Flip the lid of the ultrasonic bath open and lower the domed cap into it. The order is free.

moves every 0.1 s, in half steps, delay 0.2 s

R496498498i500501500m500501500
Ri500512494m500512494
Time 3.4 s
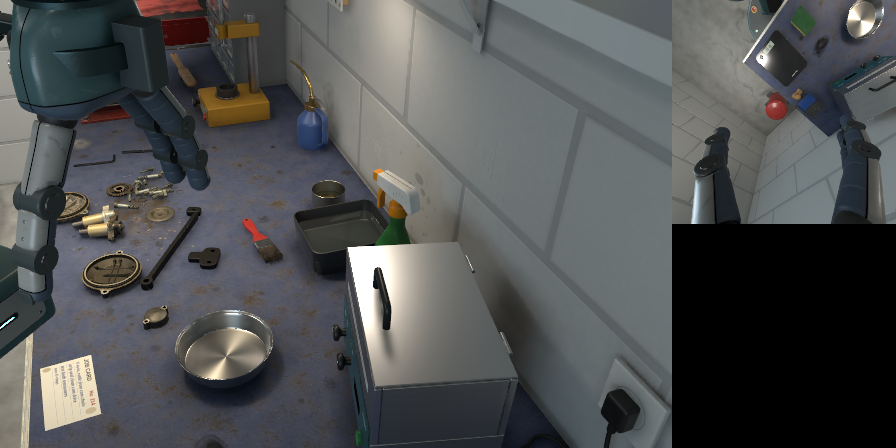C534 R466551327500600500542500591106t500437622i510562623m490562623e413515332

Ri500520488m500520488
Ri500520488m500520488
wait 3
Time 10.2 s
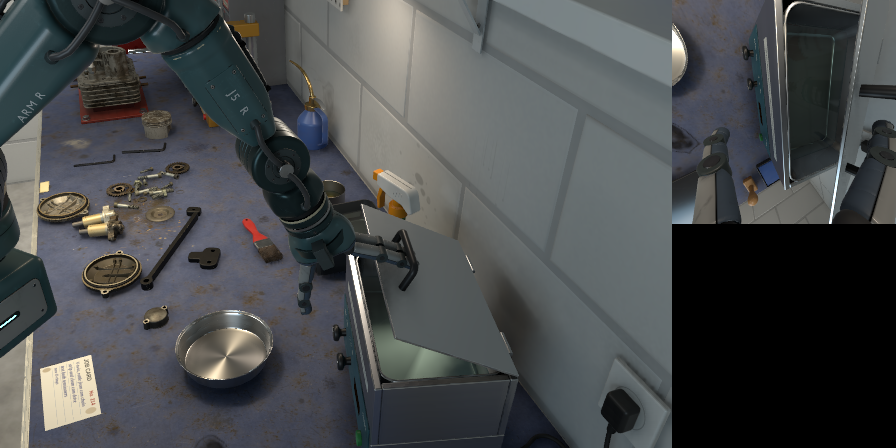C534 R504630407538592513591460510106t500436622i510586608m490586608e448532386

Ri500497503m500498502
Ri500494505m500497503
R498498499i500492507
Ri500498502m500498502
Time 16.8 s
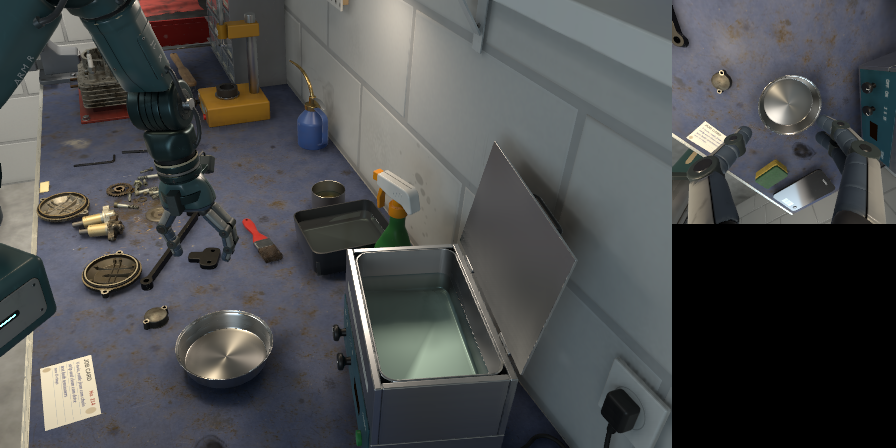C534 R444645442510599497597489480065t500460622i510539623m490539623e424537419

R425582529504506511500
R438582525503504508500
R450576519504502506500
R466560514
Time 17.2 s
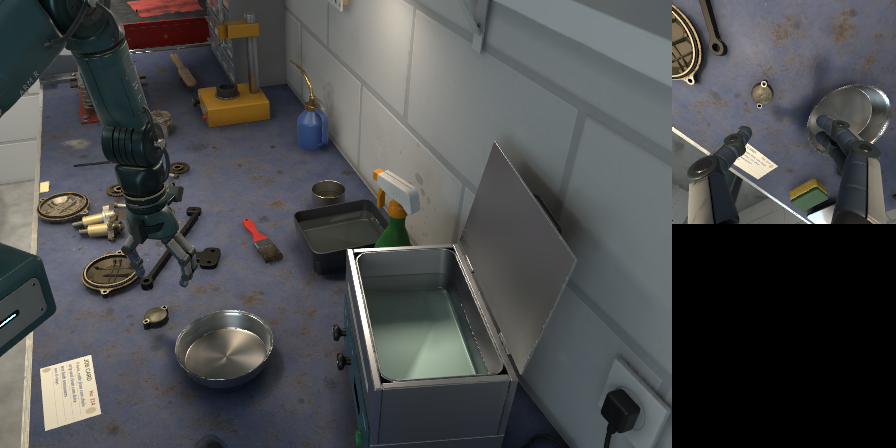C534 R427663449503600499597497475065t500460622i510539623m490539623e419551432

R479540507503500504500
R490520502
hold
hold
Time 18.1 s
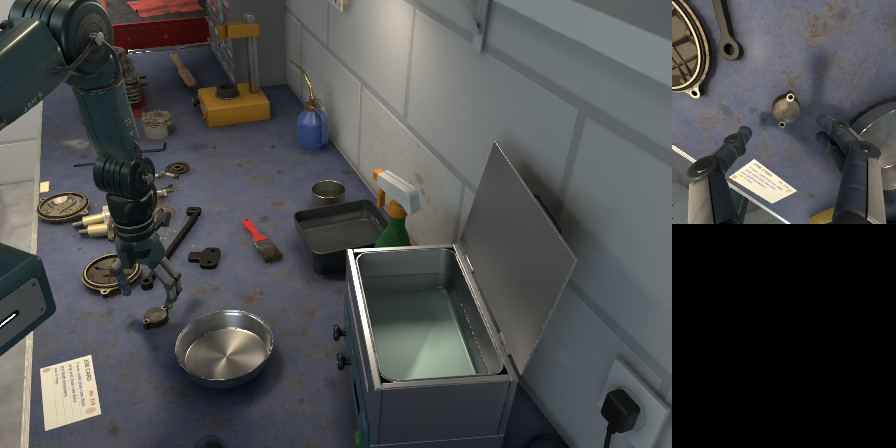C534 R422673451500600500597500475065t500460622i510539623m490539623e416561436

hold
hold
hold
R502524496
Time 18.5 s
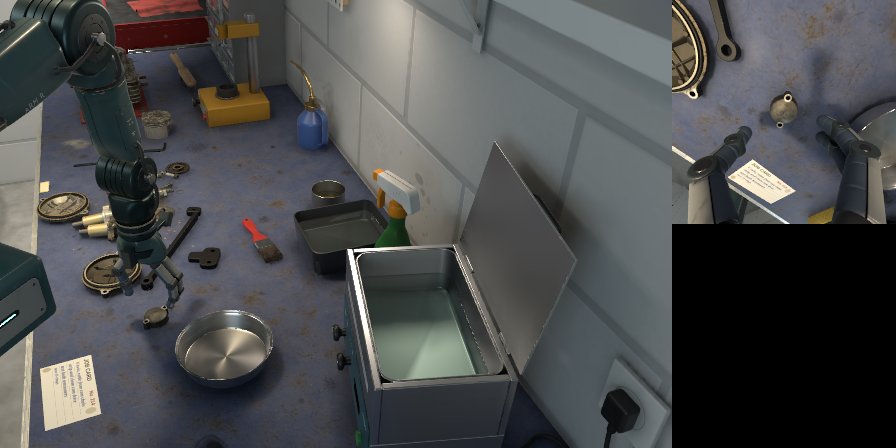C534 R422673451500600500597500475065t500460622i510539623m490539623e417561436

R502548496
R502554496
R501548498
R499528497
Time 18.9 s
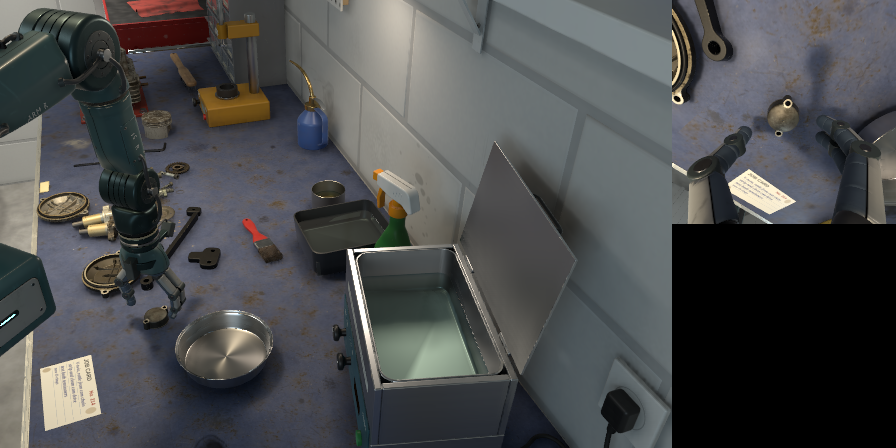C534 R423681451500600500597500475065t500460622i510539623m490539623e418568437

hold
hold
Rt500504500i500496500m500496500
Rt500512500i500488500m500488500
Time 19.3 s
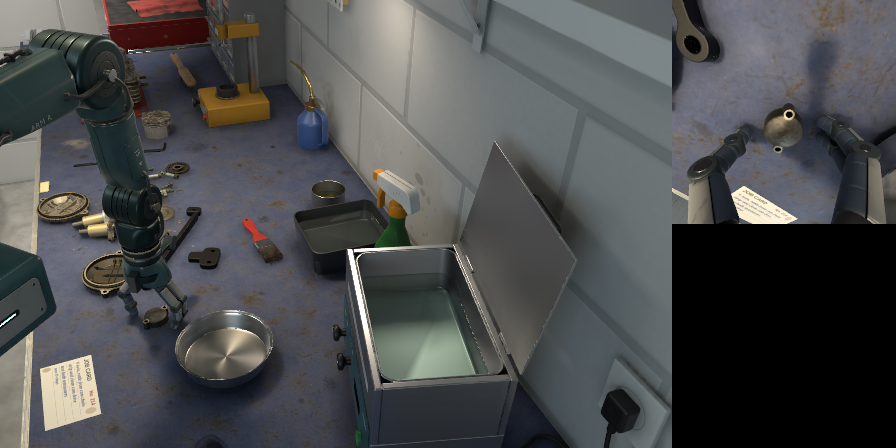C534 R422685451500600500597500475065t500460622i510539623m490539623e418572437

Rm500488500
Rt500511500i500488500m500488500
Rt500512500i500488500m500488500
Rt500512500i500489500m500488500
Rt500505499i500496499m500496499
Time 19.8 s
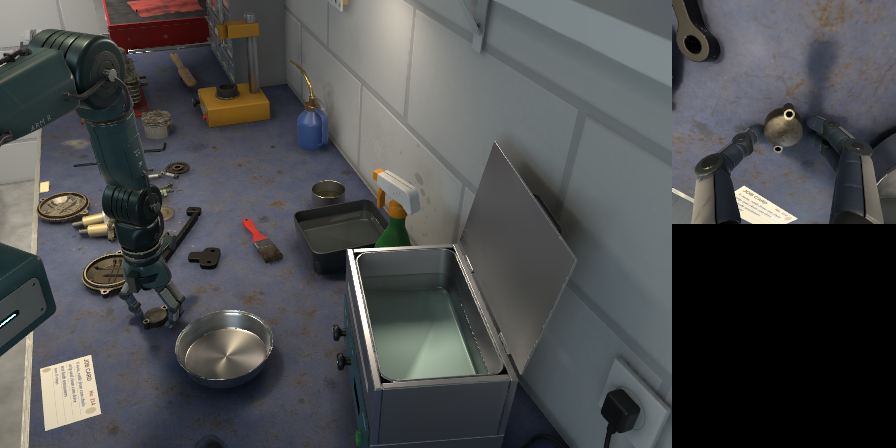C534 R422685451500600500597500475041t500472622i510527623m490527623e418572437

Rt500509497i500492497m500495498
Rt500515494i500487495m500491496
hold
Rt500516494i500485496m500489497
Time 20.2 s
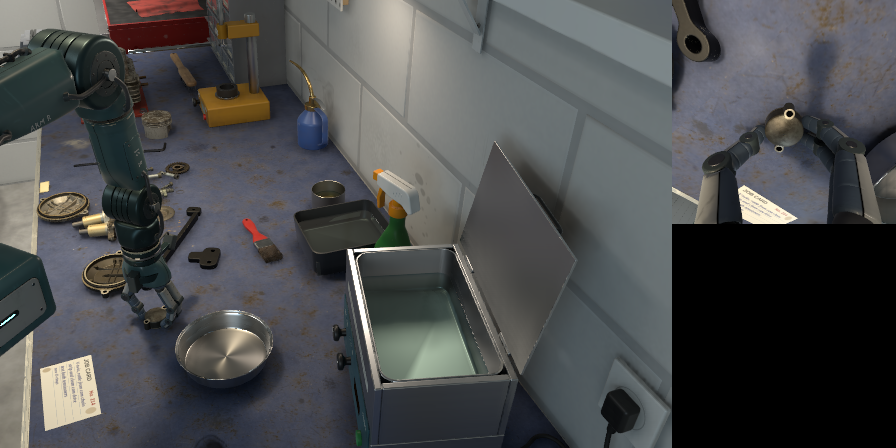C534 R422685451500600500597500475031t500476622i510524623m490521623e418572437

Rt500516495
hold
Rt500511497i500489498m500493499
hold
R502496496
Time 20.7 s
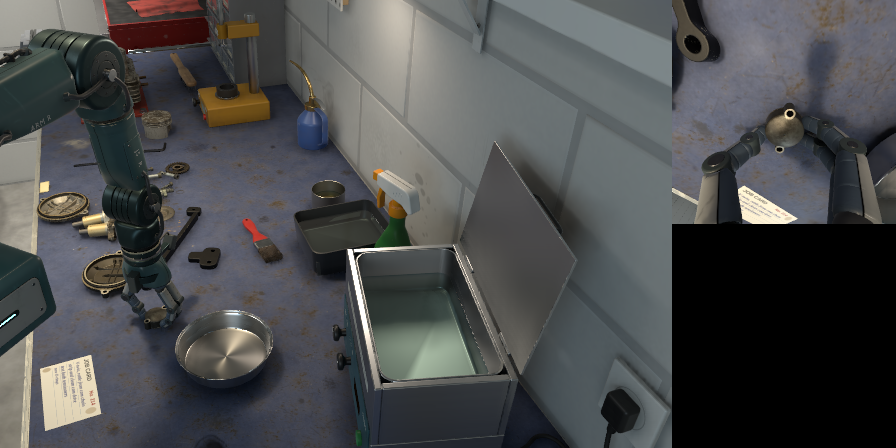C534 R422685451500600500597500475030t500477622i510523623m490521622e418572437

R502478496i500488497
R502454496
R508426493500498500500
R517404488
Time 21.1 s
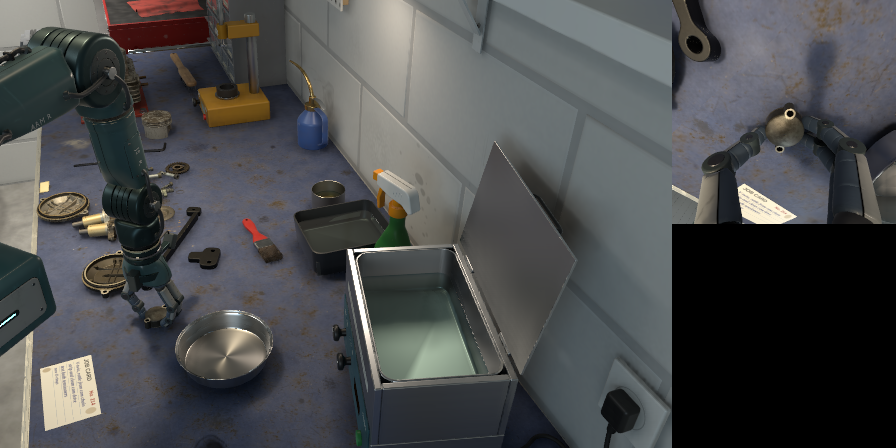C534 R423682451500600500597500475031t500477622i510524623m490521623e418567437

R534396481499496497500m500492498
R552398472500494496500t500513496i500486496m500491497
R572410464500492496500t500515495i500485496m500490497
R586424458500490496500t500516495m500489497
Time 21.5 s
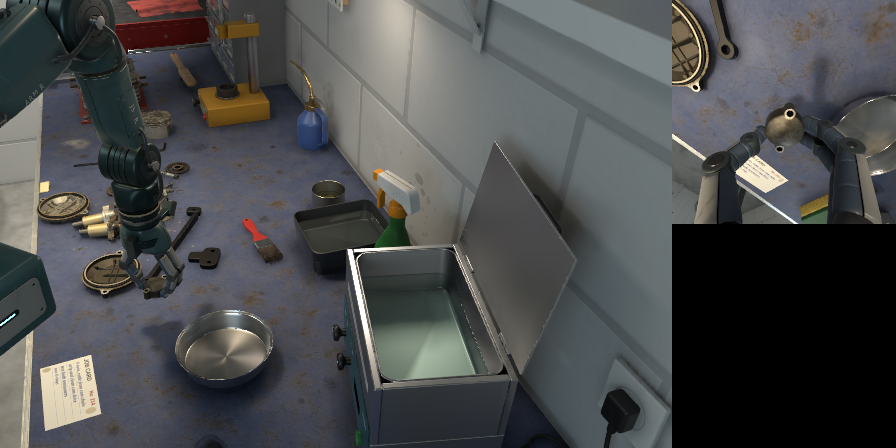C534 R428661449502600500597499477031t500477622i510524623m490521623e421548429

R595438454500490496500
R599448451498488495500
R602450449498488495500
R604450449501488494500t500513496i500487496m500492498
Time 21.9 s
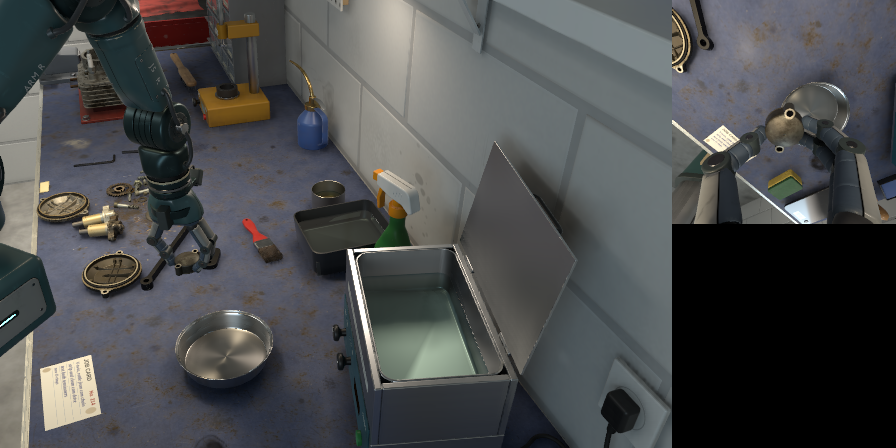C534 R447646440505600501599495484030t500477622i510523623m490520623e431537415

R604450449501488494500t500511497i500489497m500494498
R605450448501488494500
R608452447501488494500
R609454448502488492500
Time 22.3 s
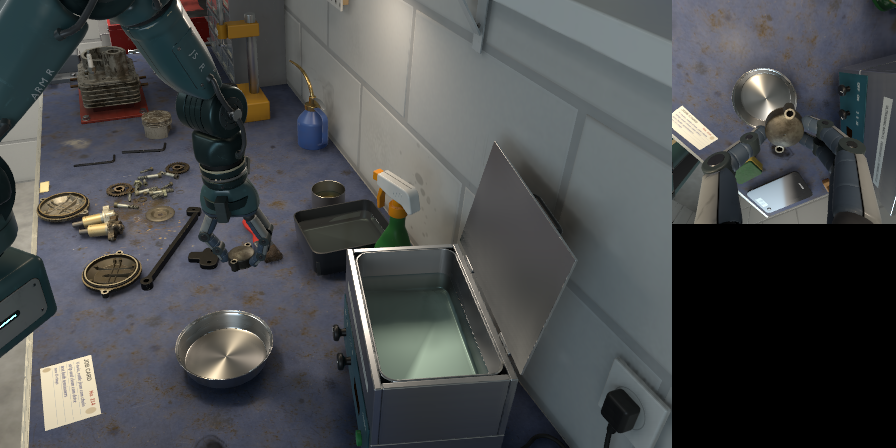C534 R470635430509600502599491494031t500477622i510523623m490521623e440533401

R611462449501488494500
R610470446501490494500
R609482448503490495500
R607492449503492495500
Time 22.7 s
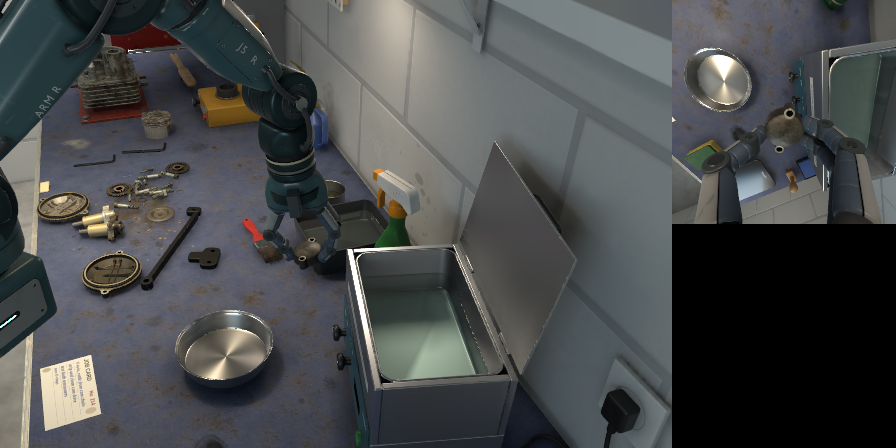C534 R495626419513599504599487503031t500477622i510523623m490521623e450535390

R599506451500494496500
R587520456500494496500t500513496i500487496m500492498
R564546472502496496500t500515495i500486496m500491498
R538570483502498496500t500516495i500485496m500490498
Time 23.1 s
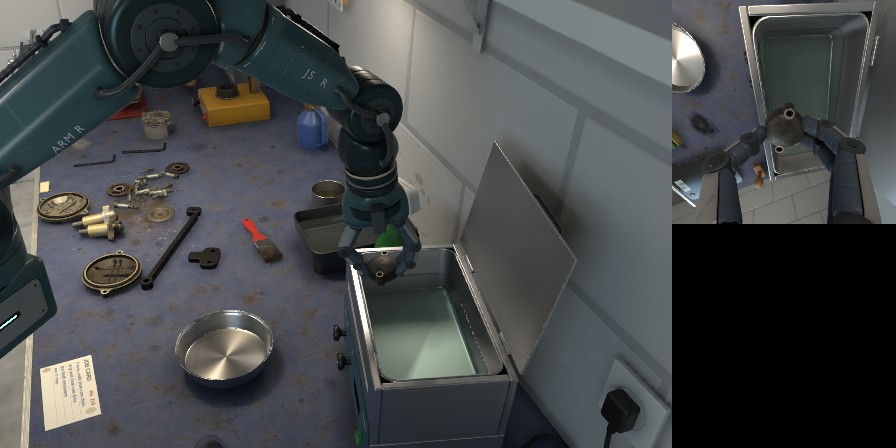C534 R518626408515599505599485508031t500477622i510523623m490521623e462547383

R516580495
R505580498
R498572499m500490497
R496564498
